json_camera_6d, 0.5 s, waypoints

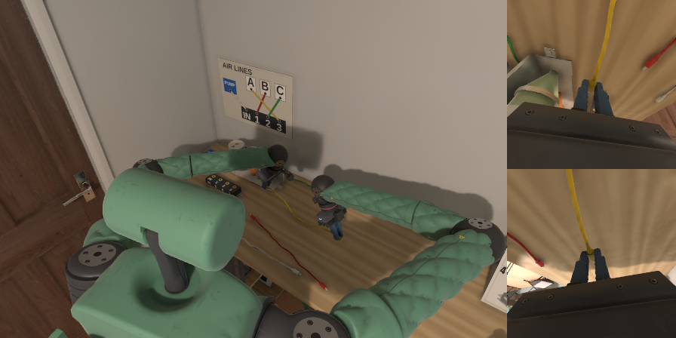R 319 250 1307, 33 89 31, 74 -45 50, 12. L 56 71 1537, -19 60 78, -68 49 -54, 13. Base. Camera 1094, -6 -79 -61
{"right": {"position": [0.319, 0.250, 1.307], "rotation": [-0.582, -0.064, 0.811, 0.743, -0.449, 0.497], "gripper": 0.012}, "left": {"position": [0.056, 0.071, 1.537], "rotation": [0.704, 0.634, -0.320, -0.684, 0.485, -0.544], "gripper": 0.013}, "base": [0.000, 0.000, 0.000]}

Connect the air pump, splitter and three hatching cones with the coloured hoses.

{"right": {"position": [0.185, 0.163, 1.369], "rotation": [-0.628, -0.487, 0.607, 0.778, -0.425, 0.463], "gripper": 0.000}, "left": {"position": [-0.024, -0.002, 1.557], "rotation": [0.916, 0.081, -0.393, -0.361, 0.594, -0.719], "gripper": 0.000}, "base": [0.000, 0.000, -0.001]}
